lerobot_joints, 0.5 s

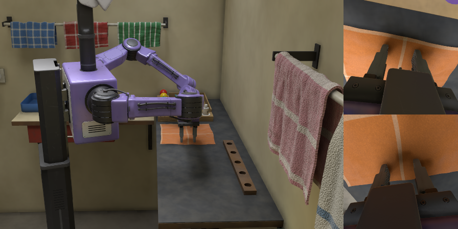R joints 90 19 79 92 -62 -95 29, 479 -6 16, 0 0 -100, 95 -30 0, 48. L joints 111 32 50 92 -50 -74 142, 534 171 16, -1 0 -100, 95 -30 -1, 48. Torso joints 677. Base. Camera -151 -1532 735, 32 88 -34, 94 -34 1
{"right_j1.pos": 90.3, "right_j2.pos": 18.5, "right_j3.pos": 79.0, "right_j4.pos": 91.6, "right_j5.pos": -61.6, "right_j6.pos": -94.7, "right_j7.pos": 29.0, "right_grip.pos": 51, "left_j1.pos": 111.3, "left_j2.pos": 32.1, "left_j3.pos": 50.5, "left_j4.pos": 92.3, "left_j5.pos": -50.1, "left_j6.pos": -74.4, "left_j7.pos": 142.2, "left_grip.pos": 51, "t1.pos": 676.8, "forward.pos": 0.0, "left.pos": 0.0, "turn_left.pos": 0.0}

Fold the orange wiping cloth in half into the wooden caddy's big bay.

{"right_j1.pos": 89.6, "right_j2.pos": 18.4, "right_j3.pos": 78.6, "right_j4.pos": 91.0, "right_j5.pos": -62.5, "right_j6.pos": -93.9, "right_j7.pos": 28.4, "right_grip.pos": 44, "left_j1.pos": 110.4, "left_j2.pos": 31.7, "left_j3.pos": 50.2, "left_j4.pos": 91.7, "left_j5.pos": -50.8, "left_j6.pos": -73.4, "left_j7.pos": 141.8, "left_grip.pos": 43, "t1.pos": 676.7, "forward.pos": 0.0, "left.pos": 0.0, "turn_left.pos": 0.0}
